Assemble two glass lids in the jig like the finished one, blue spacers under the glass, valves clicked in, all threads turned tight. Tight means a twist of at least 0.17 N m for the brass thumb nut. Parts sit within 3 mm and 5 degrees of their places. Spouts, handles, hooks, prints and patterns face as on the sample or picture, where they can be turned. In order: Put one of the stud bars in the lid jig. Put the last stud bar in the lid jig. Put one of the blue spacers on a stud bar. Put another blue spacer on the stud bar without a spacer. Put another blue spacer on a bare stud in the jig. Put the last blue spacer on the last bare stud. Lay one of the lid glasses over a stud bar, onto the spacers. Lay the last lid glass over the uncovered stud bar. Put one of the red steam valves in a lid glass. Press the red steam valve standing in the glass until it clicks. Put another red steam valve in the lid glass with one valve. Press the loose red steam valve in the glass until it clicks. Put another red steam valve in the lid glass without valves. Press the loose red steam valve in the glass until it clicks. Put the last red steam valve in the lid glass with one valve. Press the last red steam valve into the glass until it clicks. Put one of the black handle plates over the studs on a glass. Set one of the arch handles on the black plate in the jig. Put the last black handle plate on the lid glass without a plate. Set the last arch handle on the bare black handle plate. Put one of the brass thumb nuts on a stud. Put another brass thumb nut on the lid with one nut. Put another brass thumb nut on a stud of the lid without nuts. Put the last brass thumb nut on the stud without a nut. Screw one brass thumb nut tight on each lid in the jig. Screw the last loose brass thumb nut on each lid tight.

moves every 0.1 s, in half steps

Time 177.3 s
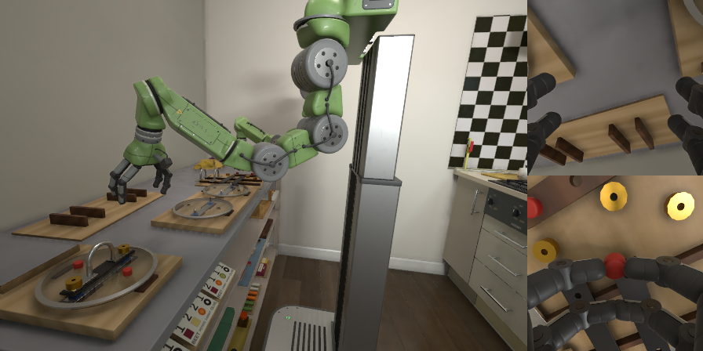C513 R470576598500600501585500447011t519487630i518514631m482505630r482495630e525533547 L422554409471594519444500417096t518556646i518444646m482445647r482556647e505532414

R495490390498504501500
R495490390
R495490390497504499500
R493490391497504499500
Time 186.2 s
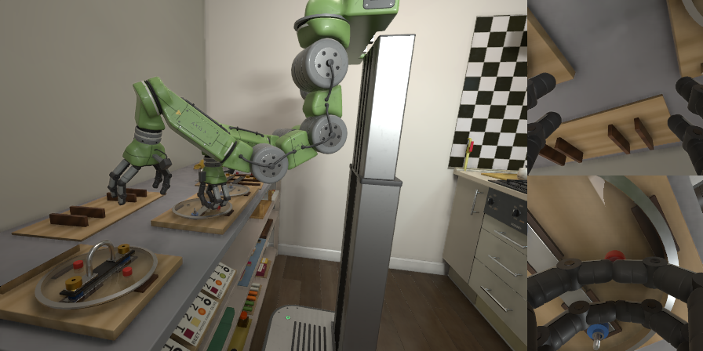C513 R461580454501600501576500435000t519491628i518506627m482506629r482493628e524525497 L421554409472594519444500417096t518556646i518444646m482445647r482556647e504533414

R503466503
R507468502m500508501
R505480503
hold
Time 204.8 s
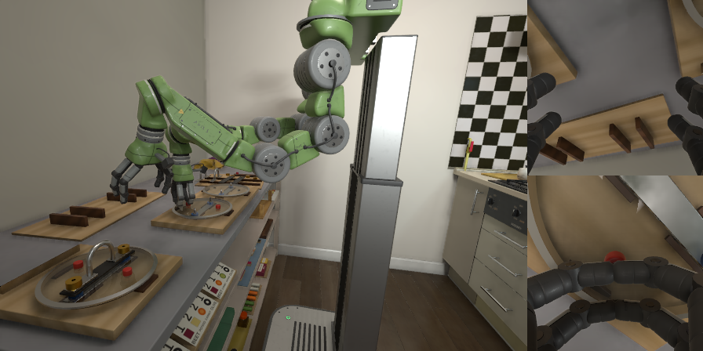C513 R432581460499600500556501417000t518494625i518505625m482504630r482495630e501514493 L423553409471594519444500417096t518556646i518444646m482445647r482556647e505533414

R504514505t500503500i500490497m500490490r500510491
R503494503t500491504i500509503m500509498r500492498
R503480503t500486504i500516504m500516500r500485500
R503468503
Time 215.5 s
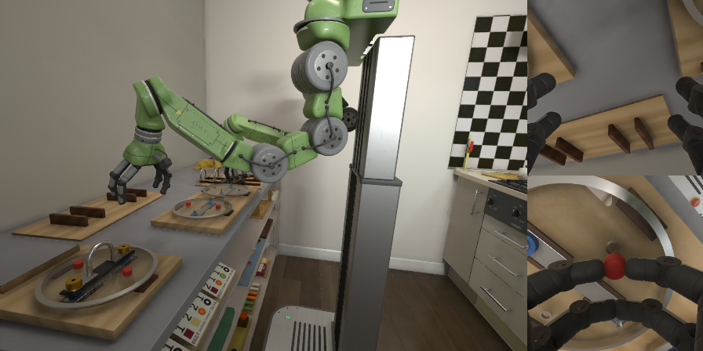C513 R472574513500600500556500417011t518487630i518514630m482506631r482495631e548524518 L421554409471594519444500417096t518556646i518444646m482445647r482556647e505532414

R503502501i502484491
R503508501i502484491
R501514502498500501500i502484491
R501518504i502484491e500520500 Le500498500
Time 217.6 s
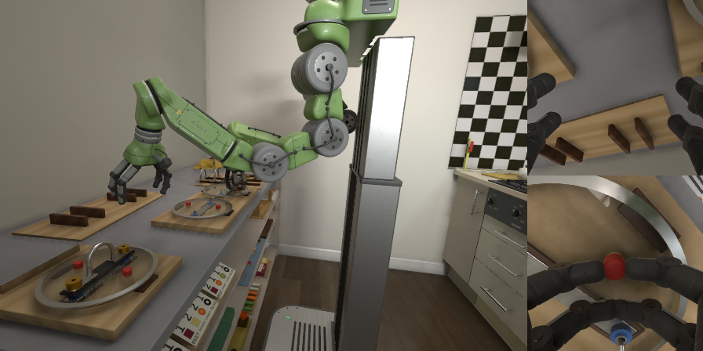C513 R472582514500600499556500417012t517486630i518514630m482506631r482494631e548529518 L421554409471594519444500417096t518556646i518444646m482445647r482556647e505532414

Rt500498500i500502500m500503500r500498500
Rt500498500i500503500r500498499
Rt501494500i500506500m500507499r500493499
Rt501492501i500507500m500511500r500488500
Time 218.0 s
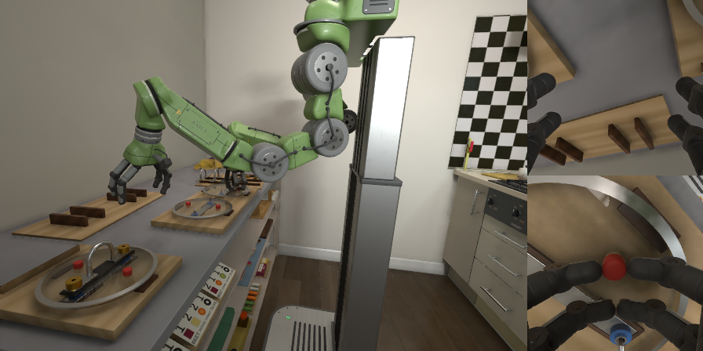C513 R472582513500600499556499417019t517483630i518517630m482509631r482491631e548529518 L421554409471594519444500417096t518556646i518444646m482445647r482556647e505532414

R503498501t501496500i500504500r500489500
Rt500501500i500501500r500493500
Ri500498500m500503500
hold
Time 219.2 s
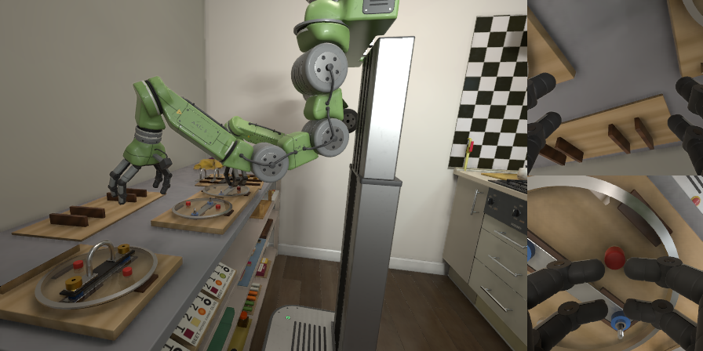C513 R472577514500600499556499417011t518486630i518514630m482513631r482487631e548527518 L421554409471594519444500417096t518556646i518444646m482445647r482556647e505532414

Rt500503500i500495500m500495500r500505500
R502502499t500503500i500495500m500495500r500505500
Rt500504500i500495500m500495500r500505500
R503504501t500504500i500495500m500495500r500505500
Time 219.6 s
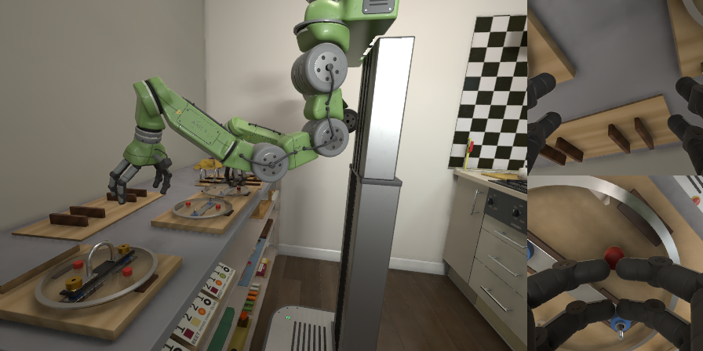C513 R472577514500600499556499417003t518489630i518509631m482508631r482492631e548527518 L421554409471594519444500417096t518556646i518444646m482445647r482556647e505532414

R503506501t500504500i500496500
R503512501t500504500
R503516501t500501499i500497498m500495497r500504497
R503518501t501502499i500496498m500494497r500506497
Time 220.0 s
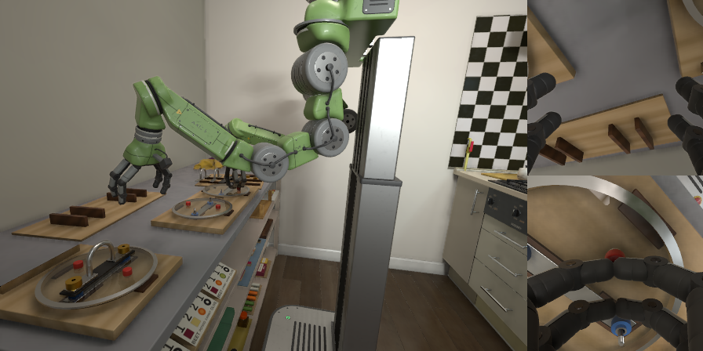C513 R472579514500600499556500417000t518493630i518506630m482506632r482494632e548528518 L422554409471594519444500417096t518556646i518444646m482445647r482556647e505532414

R504524501t500508494i500486491m500484489r500516489
R504528501t500515490i500477483m500475480r500525480
R506534500t500518487i500473478m500471473r500529474
R506538500t500517489i500473480m500472474r500528475
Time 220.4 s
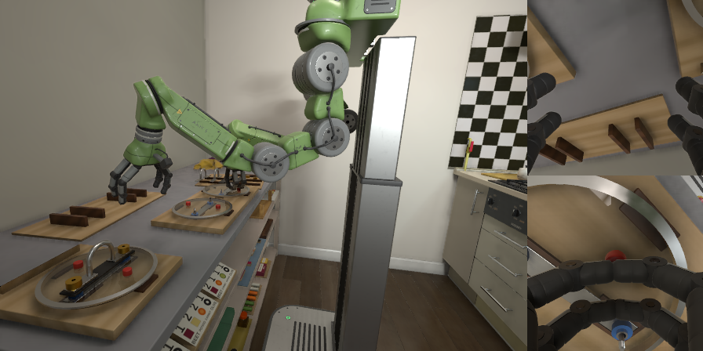C513 R472580514499600500556500417000t518494627i518505627m482505631r482495630e548529518 L422553409471594519444500417096t518556646i518444646m482445647r482556647e505532414

R506546500i500474481m500472475
hold
Rt500516491i500474483
R507544502
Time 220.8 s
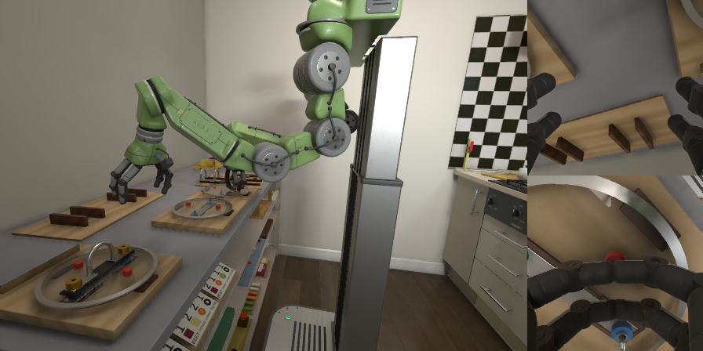C513 R471581514499600500556501417000t518494626i518505626m482505631r482495630e547529518 L422553409471594520444500417096t518556646i518444646m482445647r482556647e505532414

hold
R508540499i500474484r500528476
R506522500t500509496i500482491m500481483r500519484
R504502501t500496502i500500501m500499495r500501495
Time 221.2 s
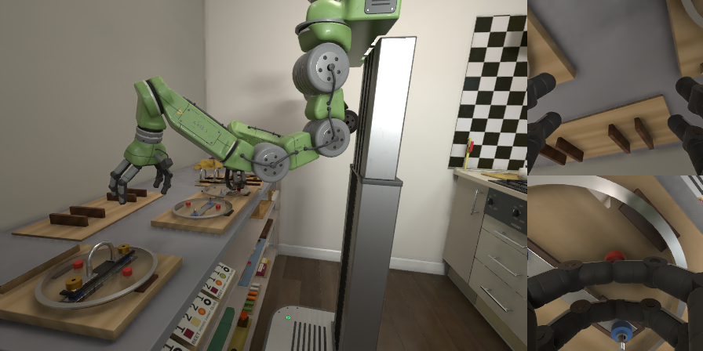C513 R472581514501600500556500417000t518494626i518504626m482505630r482495630e547529518 L422554409471594519444500417096t518556646i518444646m482445647r482556647e505532414

R503488501t500487505i500514505m500514500r500486500
R503474501t500486504i500516504m500515501r500485501
R504466501
R506470500
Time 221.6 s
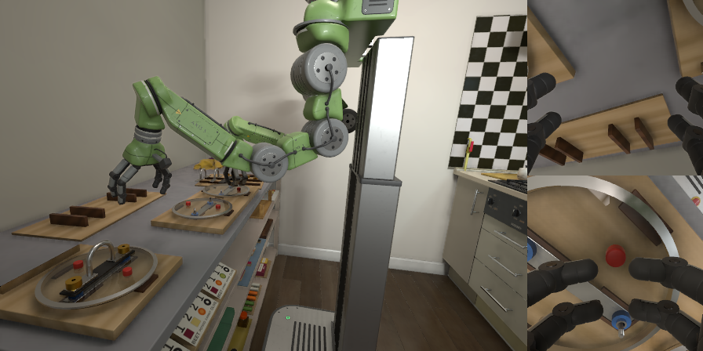C513 R472576514500600499556499417022t518480630i518519630m482519631r482481630e548526518 L421554409471594519444500417096t518556646i518444646m482445647r482556647e505532414

R502482499
hold
hold
hold
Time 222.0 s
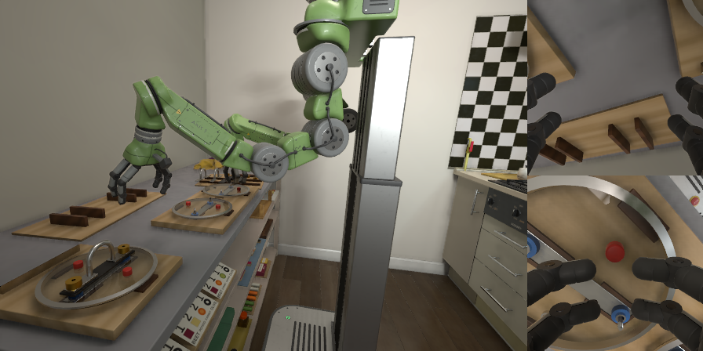C513 R472574514500600499556499417025t518479630i518520630m482520631r482480630e548525518 L421554409471594519444500417096t518556646i518444646m482445647r482556647e505532414

hold
hold
R504498501
R505500503
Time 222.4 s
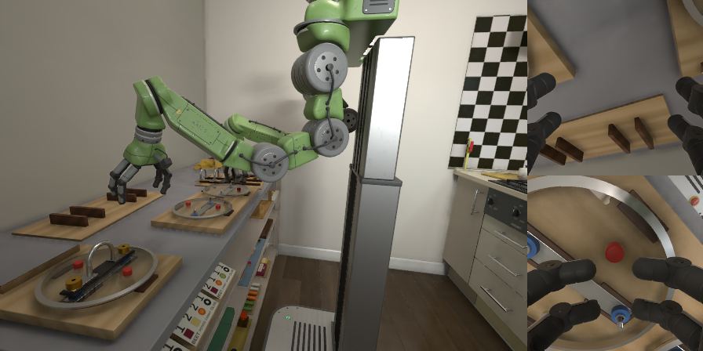C513 R472574514500600499556500417025t518479630i518520630m482520631r482480630e548525518 L422554409471594519444500417096t518556646i518444646m482445647r482556647e505532414

hold
hold
hold
R499494517
R496490537500502500500
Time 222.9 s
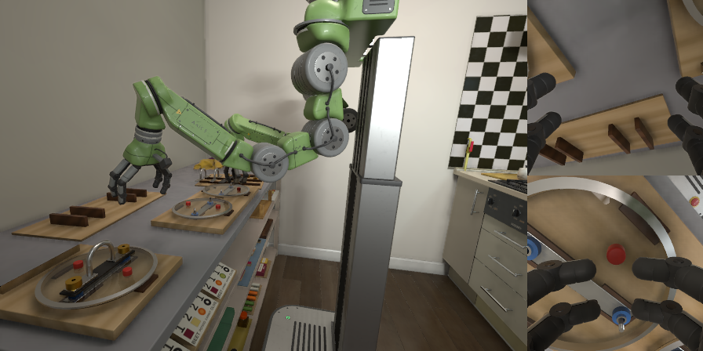C513 R472574514500600499556499417025t518479630i518520630m482520631r482480630e548525518 L421554409471594519444500417096t518556646i518444646m482445647r482556647e505532414

R491490562
R489492580500504500500
R488496597
R489498605501504502500
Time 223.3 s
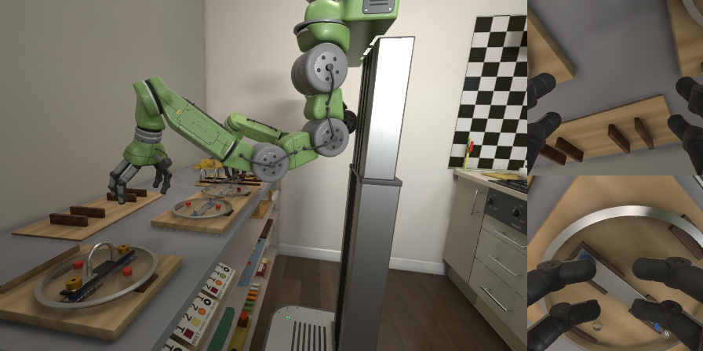C513 R469572531500600499554499416025t518479630i518520630m482520631r482480630e544525520 L421554409471594519444500417096t518556646i518444646m482445647r482556647e505532414

R492500606503506501500
R494500608502506499500
R499500608502504499500
R503502609503504501500
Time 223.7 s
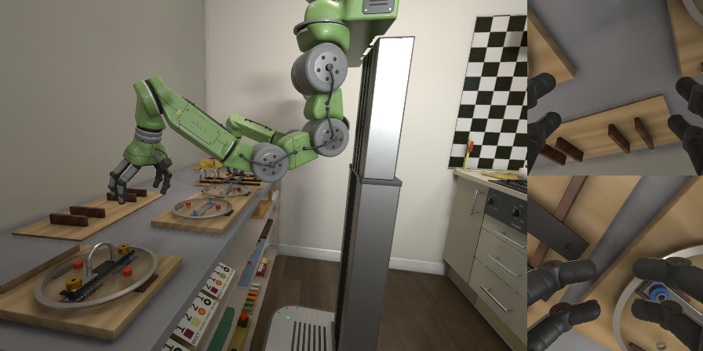C513 R467573554500600498551498414025t518479630i518520630m482520631r482480630e537525526 L421554409471594519444500417096t518556646i518444646m482445647r482556647e505532414

R511504608503506501500
R517504608503506501500
R525502606503506501500
R533502603503506501500
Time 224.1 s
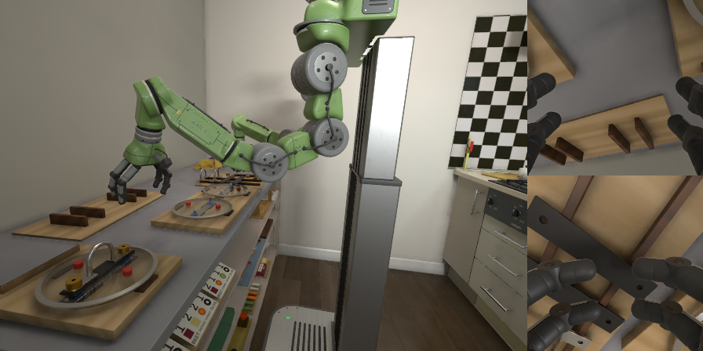C513 R470574577500600499547499412025t518479630i518520630m482520631r482480630e533526534 L421554409471594519444500417096t518556646i518444646m482445647r482556647e505532414

R540504600
R548504598502504499500
R555502593502506499500
R558502590502506499500
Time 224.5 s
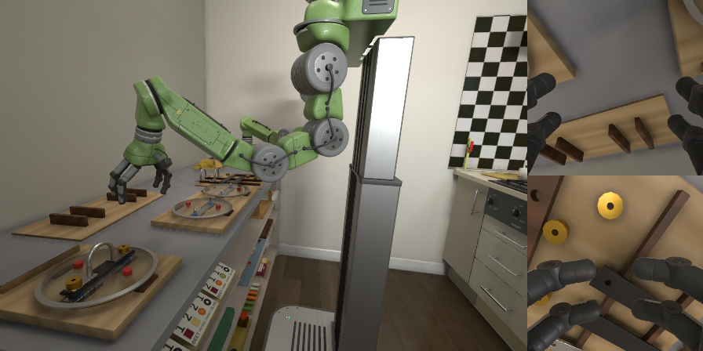C513 R480574598500600498544499410025t518479630i518520630m482520631r482480630e532526543 L421554409471594519444500417096t518556646i518444646m482445647r482556647e505532414

R557502582503506501500
R556504572503506501500
R546502554
R532500538502502499500
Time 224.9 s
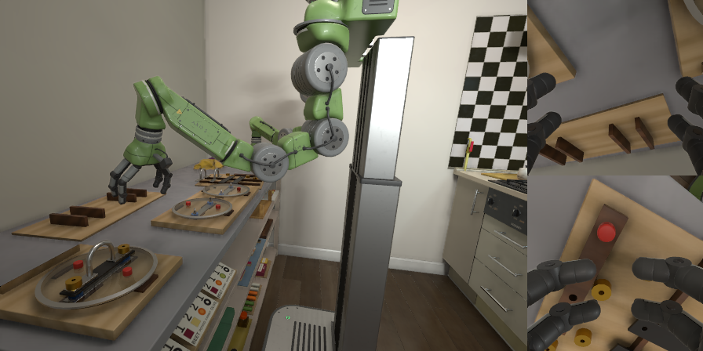C513 R490575612499600499541499409025t518479630i518520630m482520631r482480630e534526551 L422554409471594519444500417096t518556646i518444646m482445647r482556647e505532414

R517498518
hold
hold
hold
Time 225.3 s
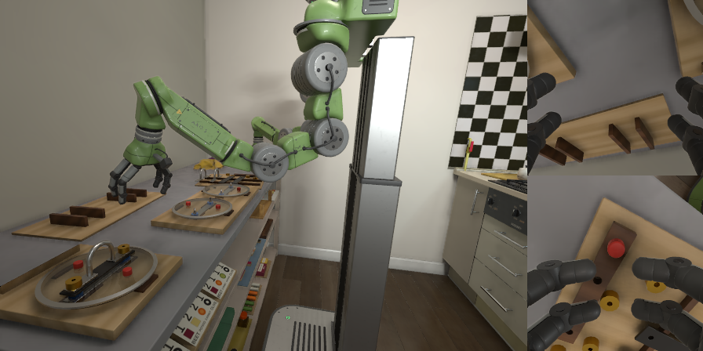C513 R492575616499600499540500408025t518479630i518520630m482520631r482480630e534525552 L421554409471594519444500417096t518556646i518444646m482445647r482556647e505532414

R502498499
hold
R502508499
R499524498502500499500
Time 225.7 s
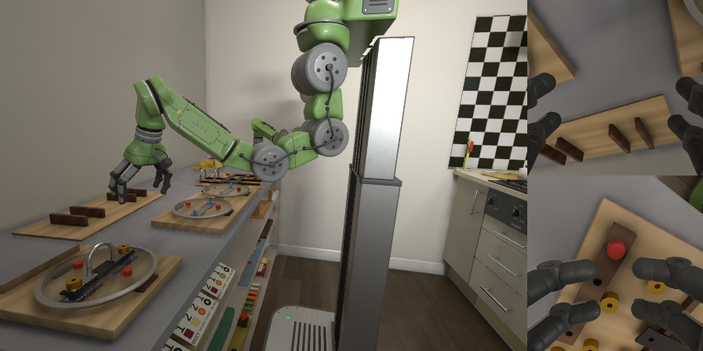C513 R492577616500600500540500408025t518479630i518520630m482520631r482480630e534526552 L422554409471594519444500417096t518556646i518444646m482445647r482556647e505532414

R499538496
R501542496
R501536497
R502526499
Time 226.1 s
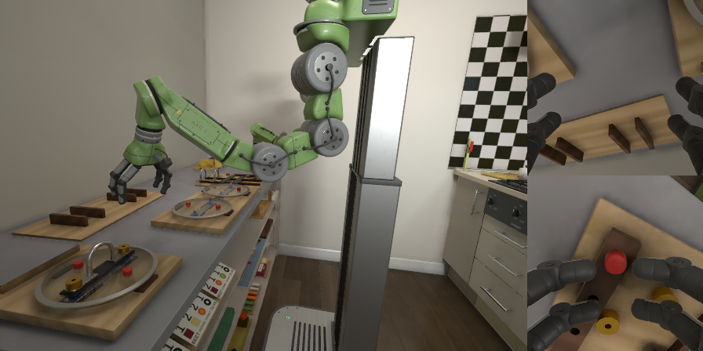C513 R492585616500600500540500408025t518479630i518520630m482520631r482480630e534530551 L421554409471594519444500417096t518556646i518444646m482445647r482556647e505532414

R502514499
hold
hold
Rt500504500i500497500m500497500r500503500
Rt500506500i500495500m500495500r500505500
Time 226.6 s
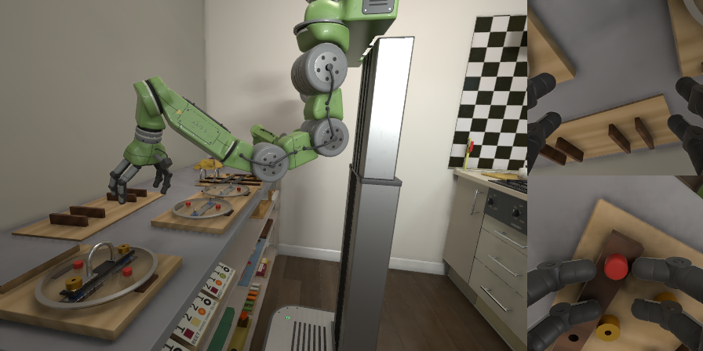C513 R492586616500600500540500408023t518480630i518520630m482520631r482480630e534530551 L422554409471594519444500417096t518556646i518444646m482445647r482556647e505532414

Rm500495500
Rt500504500i500495500m500495500r500505500
Ri500495500m500495500r500505500
Rt500498500i500499500m500495500r500505500
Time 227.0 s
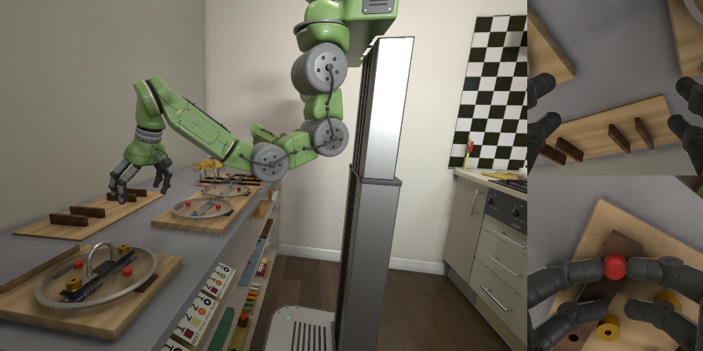C513 R492586616500600500540500408013t518485631i518515631m482514631r482486630e534530551 L422554409471594519444500417096t518556646i518444646m482445647r482556647e505532414

Ri500501500m500495500r500505500
Rm500495500r500505500
Rm500495500r500505500
Rm500495500r500505500
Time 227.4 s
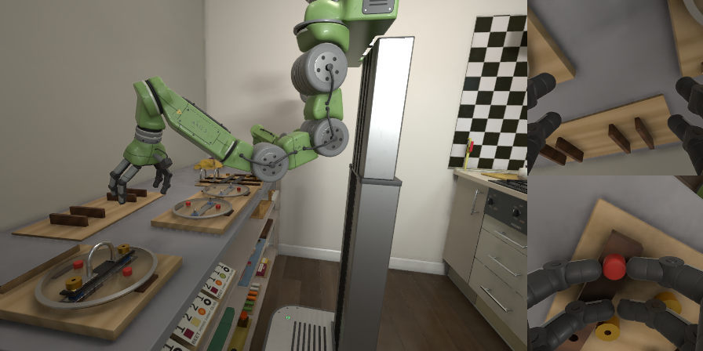C513 R492586616500600500540500408016t518483631i518516631m482508631r482492631e534530551 L422554409471594519444500417096t518556646i518444646m482445647r482556647e505532414

R502500499t500504499i500495498m500497498r500503498
Rt500508497i500489495m500492494r500508495
Rt500511494i500484491m500486490r500513490
Rt500511494i500484491r500514490
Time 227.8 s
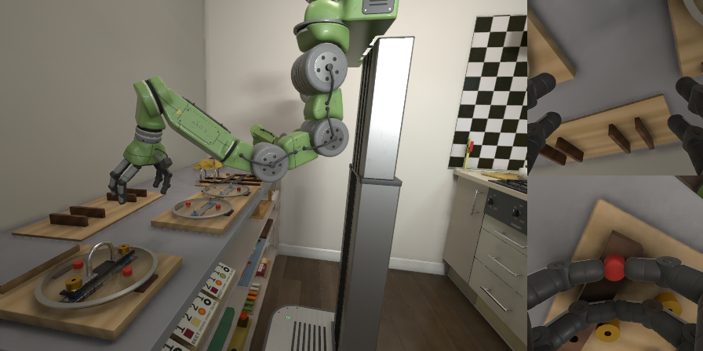C513 R492586616500600500540500408011t518486630i518514630m482506630r482494629e534531551 L422554409471594519444500417096t518556646i518444646m482445647r482556647e505532414

Rm500486491r500514491
hold
hold
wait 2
R499498498
